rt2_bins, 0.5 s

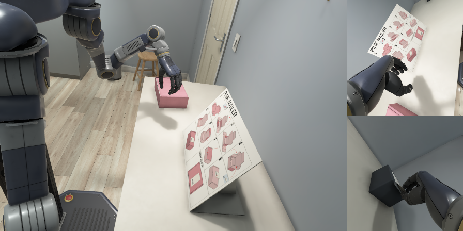R 483 -714 84, 53 -57 -63, 76 -1 65, 0, tips 15 43 122, 21 59 124, 4 55 126, -12 53 122, -28 54 109. L 409 264 203, 0 0 -100, -71 71 0, 44, tips 15 -17 124, 21 -76 125, 4 -76 125, -13 -77 121, -27 -79 110. Base. Camera 342 -605 660, 11 82 -56, 99 -4 15

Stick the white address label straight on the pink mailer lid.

0 128 128 130 128 128 128 255 128 128 128 128 128 128 128 128 128 128 128 128 128 128 128 128 128 128 128 128 128 139 128 128 128 128 128 128 128 128 128 128 128 128 128 128 128 128 128 128
